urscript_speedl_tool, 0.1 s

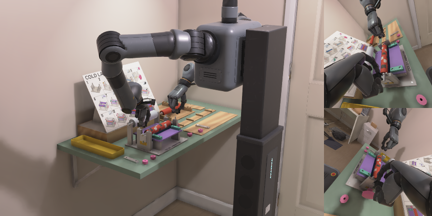R 75 674 2021, -4 100 -4, -74 -5 -67, 5, tips 16 31 107, 25 60 109, 6 44 64, -13 42 57. L -83 669 1817, 1 100 5, -21 5 -98, 5, tips 17 -31 107, 25 -60 109, 6 -45 64, -13 -42 57. Base. Camera 799, 0 31 95, 100 0 0

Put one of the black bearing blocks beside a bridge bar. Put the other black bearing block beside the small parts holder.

speedl(in_tool([0.024, -0.218, 0.135, 0.00, 0.00, 0.00]), a=5) # right
rq_move(255) # right
set_thumb([0.000, 0.000, 0.000]) # right
set_index([0.000, 0.000, 0.000]) # right
set_middle([0.000, 0.000, 0.000]) # right
set_ring([0.000, 0.000, 0.000]) # right
speedl(in_tool([-0.034, 0.111, 0.093, 0.00, -0.06, -1.44]), a=5) # left
rq_move(255) # left
set_thumb([0.000, 0.000, 0.000]) # left
set_index([0.000, 0.000, 0.000]) # left
set_middle([0.000, 0.000, 0.000]) # left
set_ring([0.000, 0.000, 0.000]) # left
set_base([0.000, 0.000, 0.00])
